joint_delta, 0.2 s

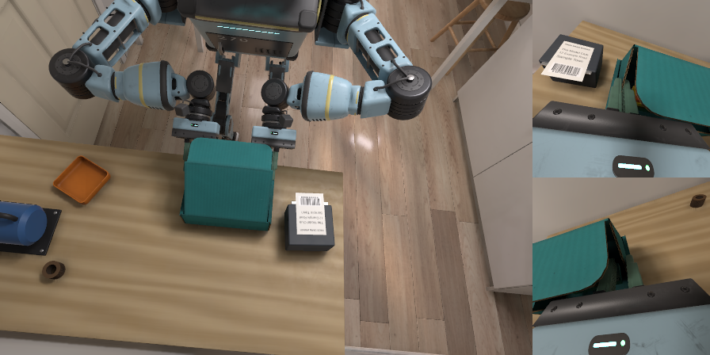R joints 115 33 -91 130 -164 97 96, 553 -102 119, 91 -1 -42, -3 -100 -4, 18. L joints 133 30 -108 130 -155 93 111, 552 99 122, 90 2 -43, 4 -100 3, 2. Torso joints 301. Base. Camera 894 60 888, -40 4 -92, -8 99 8

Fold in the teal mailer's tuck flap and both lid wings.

R507501496506508505505499 L500501502497510492494499 B500500500
